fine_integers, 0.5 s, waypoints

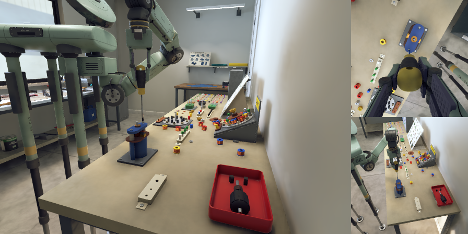R 408 -280 293, 0 0 -100, -100 -8 0, 31. Base. Camera 509 -975 331, 3 96 -26, 100 -3 1
40774,-28014,29325,23111,-21259,28,3084,0,0,0

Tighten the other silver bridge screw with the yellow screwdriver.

40873,-28081,29357,30854,-5912,19,2152,3,-4,-2
